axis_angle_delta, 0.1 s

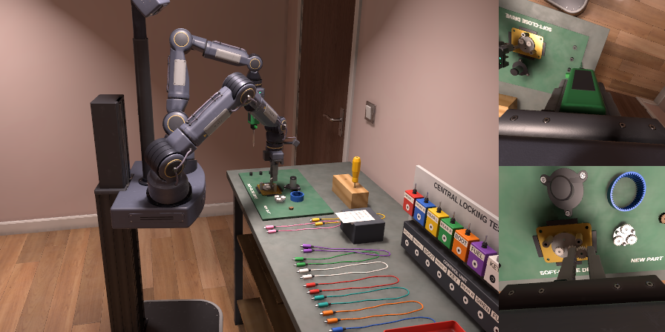R 455 103 82, 0 0 -100, 17 -99 0, 16. L 381 329 286, 0 0 -100, -37 93 0, 42. Base. Camera 271 -1690 830, 4 93 -36, 100 -4 1

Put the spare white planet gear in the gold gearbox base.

right position: 0.0 3.3 -1.8; rotation: 0.83 -0.55 -0.05 0.3; gripper: 0.0
left position: 0.0 0.0 0.1; gripper: 3.2
base: 0.0 0.0 0.0
